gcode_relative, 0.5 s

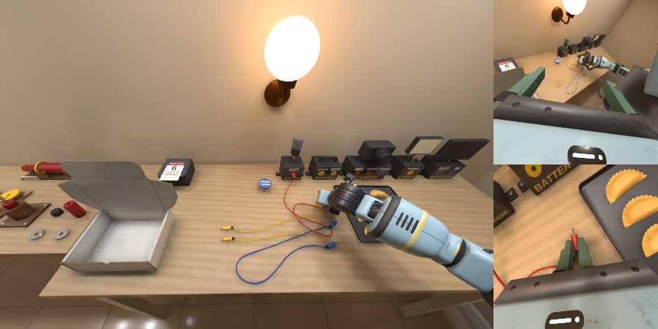R 559 -325 836, 54 -20 -82, -36 -93 0, 11. L 240 282 1351, 57 -72 -41, -72 -67 18, 110. Base. Head 0 41. Camera 165 0 1383, 75 0 -66, 0 -100 0

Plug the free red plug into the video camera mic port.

T1 G91 G1 X10.0 Y-44.8 Z62.9 A-0.1 B0.0 C4.3 S0.0
